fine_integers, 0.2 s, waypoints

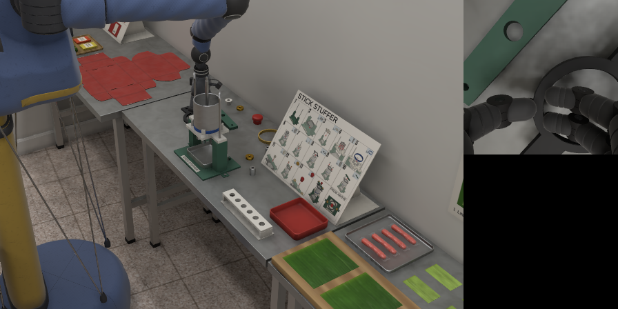R 680 75 21, 0 0 -100, -74 -67 0, 7, tips 0 -16 158, 15 13 160, -15 13 160. Base. Camera -201 -2009 1330, 36 75 -56, 90 -43 1
67983,7474,2107,-28704,12754,-51,710,0,-1621,15783,1517,1338,15988,-1517,1341,15994,0,0,0

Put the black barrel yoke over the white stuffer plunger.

67982,7436,3288,-28737,12759,-24,0,0,-107,14842,1517,-2,15196,-1517,-114,15181,-3,-4,2
